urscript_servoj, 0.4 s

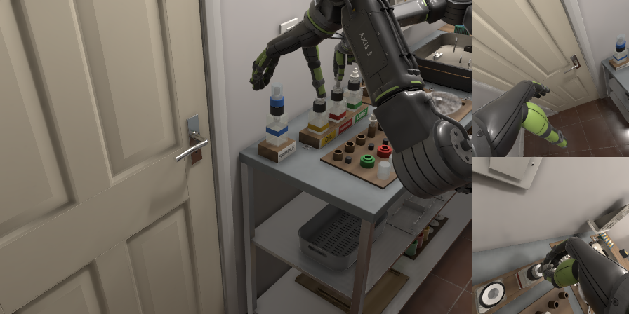R joints 111 35 -113 84 -111 93 -71, 591 -289 194, 4 -4 -100, 47 -88 6, 8, tips 15 35 124, 24 58 125, 6 57 125, -10 43 56, -22 42 51. L joints 131 60 -86 91 92 -98 31, 463 339 442, 0 0 -100, -100 0 0, 96, tips 15 12 123, 21 -106 124, 4 -106 125, -13 -107 122, -28 -104 102. Torso joints 457. Base. Camera 104 1101 831, 45 -71 -54, -85 -52 -4
servoj([1.9298, 0.6104, -1.9756, 1.4665, -1.9325, 1.6164, -1.2478]) # right
rq_move(234) # right
set_thumb([0.015, 0.035, 0.124]) # right
set_index([0.024, 0.058, 0.125]) # right
set_middle([0.006, 0.057, 0.125]) # right
set_ring([-0.010, 0.043, 0.056]) # right
set_little([-0.022, 0.042, 0.051]) # right
servoj([2.2866, 1.0509, -1.4990, 1.5846, 1.6094, -1.7027, 0.5402]) # left
rq_move(0) # left
set_thumb([0.015, 0.012, 0.123]) # left
set_index([0.021, -0.106, 0.124]) # left
set_middle([0.004, -0.106, 0.125]) # left
set_ring([-0.013, -0.107, 0.122]) # left
set_little([-0.028, -0.104, 0.102]) # left
set_torso([0.457])
set_base([0.000, 0.000, 0.0000])

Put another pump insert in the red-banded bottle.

servoj([1.9042, 0.6047, -1.9788, 1.4413, -1.9280, 1.6017, -1.2618]) # right
rq_move(255) # right
set_thumb([0.016, 0.044, 0.121]) # right
set_index([0.023, 0.054, 0.124]) # right
set_middle([0.006, 0.053, 0.124]) # right
set_little([-0.021, 0.042, 0.051]) # right
servoj([2.2862, 1.0505, -1.4992, 1.5835, 1.6092, -1.7022, 0.5397]) # left
set_base([0.000, 0.000, -0.0001])
